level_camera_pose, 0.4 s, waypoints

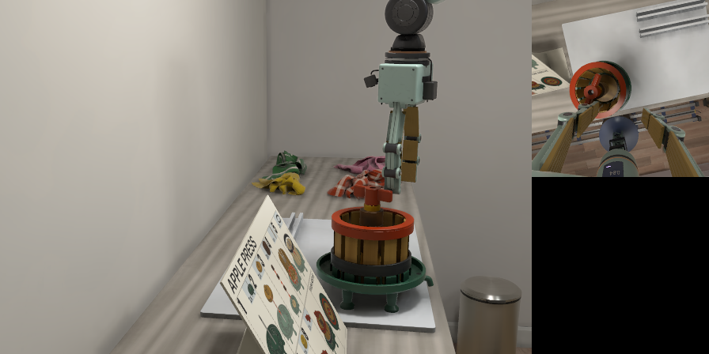R 285 304 1310, -1 100 1, 48 0 88, 104. Base. Camera 558, 0 22 97, 100 1 0
R571576578499600501548500588104 B500500500

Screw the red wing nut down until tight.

R564570573500600500548500587052
